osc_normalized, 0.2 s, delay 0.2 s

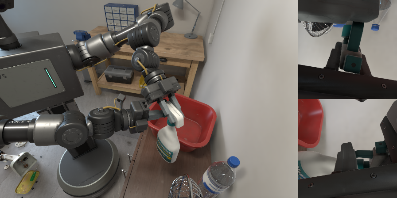R 523 387 379, 17 96 -21, 4 20 98, 0. L 586 387 426, 87 0 -49, 0 100 0, 24. Camera 776 166 767, -61 39 -69, 53 85 1

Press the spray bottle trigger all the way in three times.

[-0.033, 0.003, 0.002, 0.000, 0.000, 0.000, 1.00, 0.000, 0.000, 0.000, 0.000, 0.000, 0.000, 1.00]
